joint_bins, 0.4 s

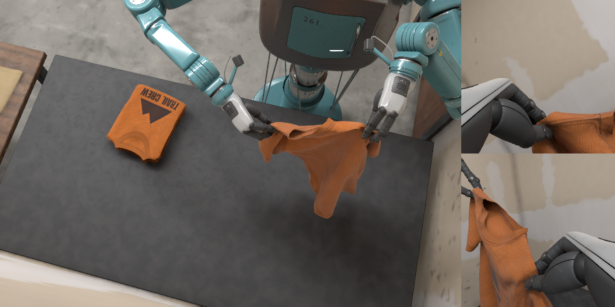R joints 66 61 -64 117 92 -26 42, 460 -94 409, -8 81 -58, 93 27 25, 0, tips 16 40 126, 22 53 126, 4 49 126. L joints 76 28 -37 127 29 -100 56, 498 116 573, 58 -21 -78, -80 0 -60, 0, tips 16 -35 125, 22 -49 125, 4 -49 125. Torso joints 438. Base. Camera 901 -85 1528, -30 -8 -95, -21 98 -2

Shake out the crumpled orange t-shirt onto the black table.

148 137 135 144 66 104 179 1 128 128 128 128 128 128 128 128 128 125 132 128 130 126 131 125 0 128 128 128 128 128 128 128 128 128 128 128 128 128
